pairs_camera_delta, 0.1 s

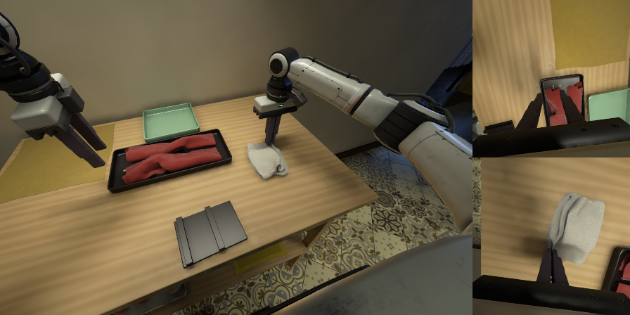R 119 -60 645, 0 70 72, -93 25 -25, 3. L -334 -9 438, 1 61 79, -36 -74 58, 45. Base. Head -20 46. Camera 435, 0 -70 -72

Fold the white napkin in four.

R: position x=+0 y=-2 z=-2 grip=-2 | L: position x=+0 y=+0 z=+0 | base forward=+0 left=+0 turn_left=+0.0
